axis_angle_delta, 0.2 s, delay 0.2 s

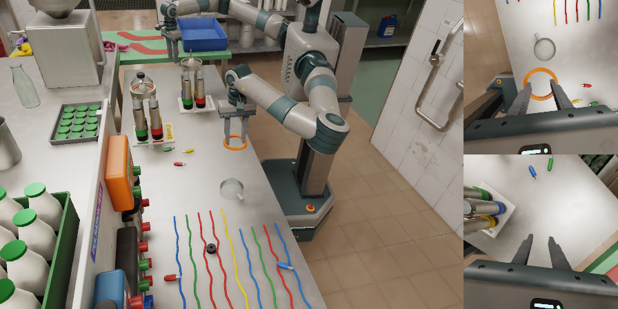R 684 -346 178, 0 0 -100, 62 -78 0, 41. L 409 422 180, 0 0 -100, 99 14 0, 50. Base. Camera 531 1359 888, -9 -77 -64, -100 9 4

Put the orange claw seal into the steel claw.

right position: 0.0 0.0 0.0; rotation: 0.86 -0.51 -0.06 0.1
left position: 3.9 -13.4 4.9; rotation: 0.07 0.77 -0.64 0.1; gripper: 5.4
base: 0.0 0.0 0.0
